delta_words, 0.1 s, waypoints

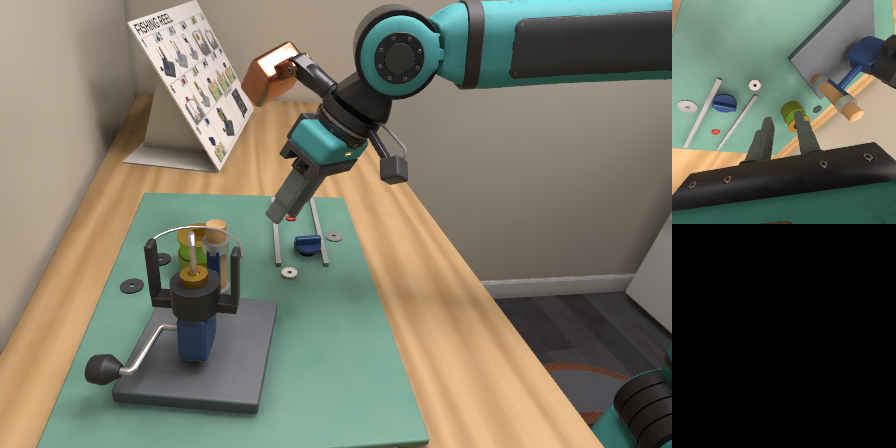R -31 280 488, -45 89 -2, -44 -24 -86, 29. Base. Camera 408, 6 52 85, 99 -11 0

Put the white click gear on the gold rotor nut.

R right 6 down 28 away 13 tipaway 6 ccw 10 tipleft 4 B500500500
